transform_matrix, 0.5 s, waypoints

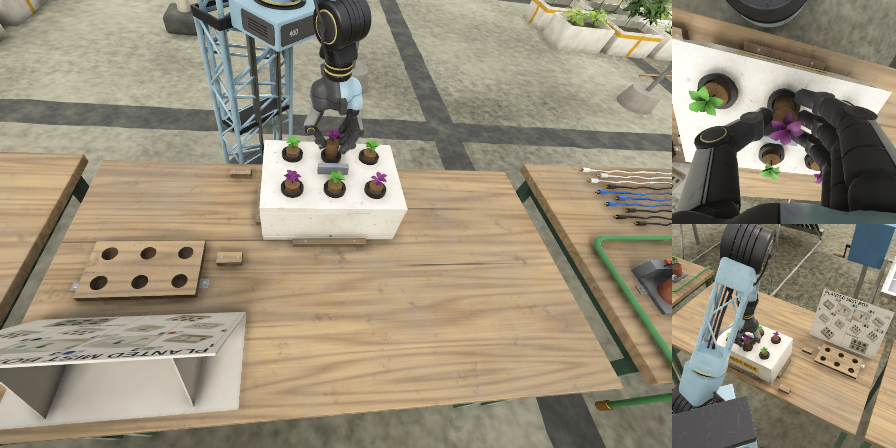R 490 -239 197, 2 5 -100, 58 81 5, 31, tips 0 -26 176, 30 22 177, 0 28 179, -30 22 177. Camera 859 -771 716, -30 51 -81, 77 63 12
matrix: -0.812 0.583 0.022 0.490 0.583 0.811 0.045 -0.239 0.008 0.049 -0.999 0.197; gripper: 0.031; thumb: 0.000 -0.026 0.176; index: 0.030 0.022 0.177; middle: 0.000 0.028 0.179; ring: -0.030 0.022 0.177

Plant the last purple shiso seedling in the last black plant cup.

matrix: -0.812 0.584 0.024 0.490 0.584 0.811 0.042 -0.239 0.005 0.048 -0.999 0.174; gripper: 0.016; thumb: 0.000 -0.023 0.175; index: 0.030 0.022 0.178; middle: 0.000 0.021 0.177; ring: -0.030 0.022 0.178
